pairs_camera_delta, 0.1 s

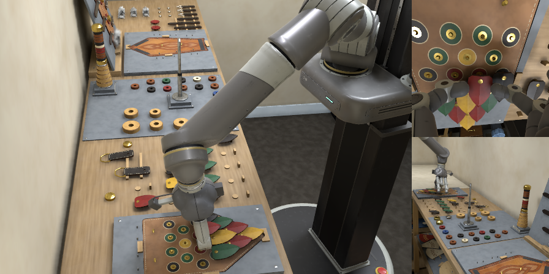R -9 223 1098, 12 71 70, -16 -68 72, 34, tips 0 -30 158, 30 116 164, 0 27 160, -30 116 164. Base. Camera 861, 2 -81 -59

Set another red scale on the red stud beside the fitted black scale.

position x=+0 y=+4 z=+3 rotation rx=-0.1 ry=-0.1 rz=+0.0 grip=-4 thumb thumb_x=+0 thumb_y=+1 thumb_z=-1 index index_x=+0 index_y=+0 index_z=+0 middle middle_x=+0 middle_y=-2 middle_z=-1 ring ring_x=+0 ring_y=+1 ring_z=+0 | base forward=+0 left=+0 turn_left=+0.0
